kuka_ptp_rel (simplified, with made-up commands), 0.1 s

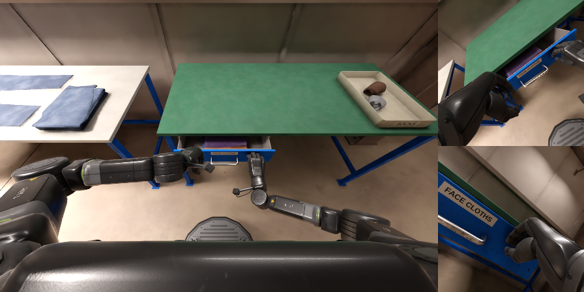R joints 20 36 -77 89 -71 -65 120, 450 -159 748, 77 0 -64, 64 0 77, 6, tips 15 36 124, 21 57 125, 4 58 126, -13 58 122, -28 60 110. L joints 52 43 -83 134 21 -83 84, 340 79 882, -2 -12 -99, -99 12 0, 32, tips 15 -23 124, 21 -70 125, 4 -70 125, -13 -71 122, -27 -73 109. Torso joints 334. Base. Head 0 54. Camera 69 0 1415, 57 0 -82, 0 -100 0

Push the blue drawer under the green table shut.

R: PTP_REL {A1 0.79, A2 -0.57, A3 0.33, A4 -1.25, A5 0.34, A6 0.95, A7 0.26}
R: GRIP(8.8)
L: GRIP(31.7)
